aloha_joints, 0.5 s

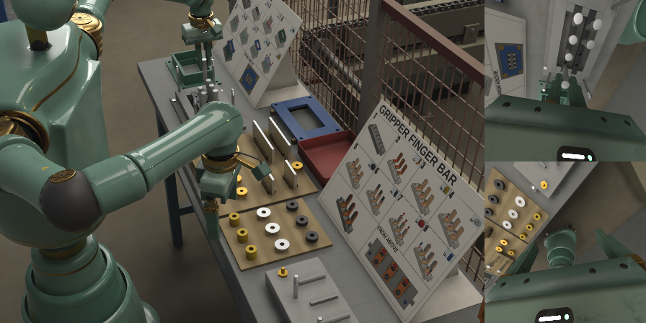R joints 121 49 -105 104 -109 109 -152, 471 -245 220, 0 0 -100, -17 -98 1, 110. L joints 89 99 -81 117 127 -109 -13, 328 494 143, 0 -1 -100, -91 -41 0, 15. Torso joints 330. Base. Camera 607 -1144 1041, -8 79 -61, 100 9 -2
[1.549, 1.734, -1.407, 2.038, 2.222, -1.911, -0.221, 0.13, 2.108, 0.851, -1.837, 1.815, -1.908, 1.897, -2.652, 1.00, 0.330, 0.000, 0.000, 0.000]

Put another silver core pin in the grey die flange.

[1.514, 1.733, -1.467, 2.040, 2.119, -1.784, -0.280, 0.00, 2.109, 0.851, -1.837, 1.815, -1.908, 1.898, -2.652, 1.00, 0.330, 0.000, 0.000, 0.000]
